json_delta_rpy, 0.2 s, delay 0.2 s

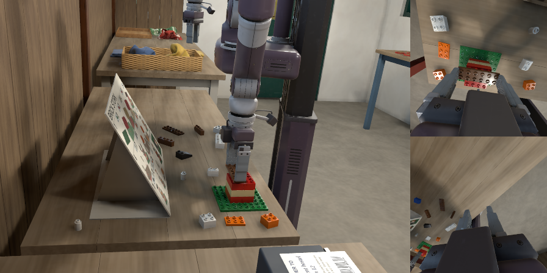R 284 -361 323, 1 0 -100, -33 -94 0, 37. L 44 409 94, 0 0 -100, 28 -96 0, 88. Base. Camera 52 1345 525, 8 -93 -35, -99 -11 7

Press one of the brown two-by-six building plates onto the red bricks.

{"left": {"position": {"x": 0.1, "y": -0.1, "z": -3.2}, "grip": 0.84}}
